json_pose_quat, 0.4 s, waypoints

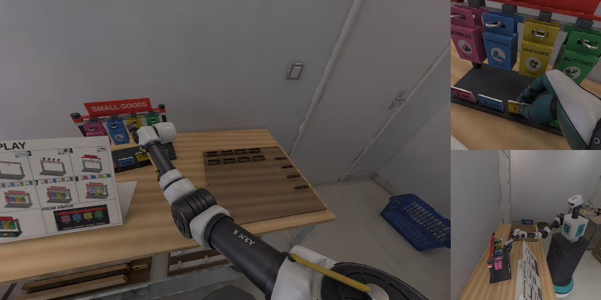R 768 -19 79, 14 49 -86, 99 -15 7, 0, tips 15 39 124, 24 52 126, 6 53 125, -10 42 56, -22 41 51. Base. Head -31 33. Camera 129 -47 539, 65 -43 -62, -51 -86 6
{"arm": {"position": [0.768, -0.019, 0.079], "rotation": [0.143, -0.726, -0.636, -0.220], "gripper": 0.000, "thumb": [0.015, 0.039, 0.124], "index": [0.024, 0.052, 0.126], "middle": [0.006, 0.053, 0.125], "ring": [-0.010, 0.042, 0.056], "little": [-0.022, 0.041, 0.051]}, "base": [0.000, 0.000, 0.000], "head": [-0.538, 0.568]}

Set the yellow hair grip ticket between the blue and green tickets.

{"arm": {"position": [0.770, -0.021, 0.078], "rotation": [0.144, -0.739, -0.618, -0.226], "thumb": [0.016, 0.053, 0.119], "index": [0.021, 0.044, 0.123], "middle": [0.005, 0.047, 0.122], "ring": [-0.010, 0.041, 0.057], "little": [-0.021, 0.041, 0.051]}, "base": [0.000, -0.001, 0.001]}
